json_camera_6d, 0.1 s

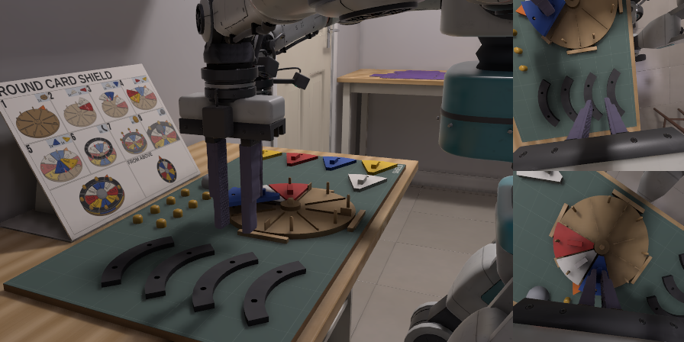R -1 31 922, 2 96 29, -6 29 -96, 11. L -28 66 664, 3 96 29, 90 10 -42, 30. Base. Camera 359, -2 -96 -29
{"right": {"position": [-0.001, 0.031, 0.922], "rotation": [0.998, -0.005, -0.060, -0.056, 0.290, -0.955], "gripper": 0.011}, "left": {"position": [-0.028, 0.066, 0.664], "rotation": [0.435, -0.270, 0.859, 0.900, 0.104, -0.423], "gripper": 0.030}, "base": [0.000, 0.000, 0.000]}

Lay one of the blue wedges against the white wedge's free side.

{"right": {"position": [-0.001, 0.036, 0.923], "rotation": [0.998, -0.004, -0.060, -0.056, 0.290, -0.955], "gripper": 0.008}, "left": {"position": [-0.028, 0.066, 0.664], "rotation": [0.435, -0.270, 0.859, 0.900, 0.104, -0.423], "gripper": 0.030}, "base": [0.000, 0.000, 0.000]}
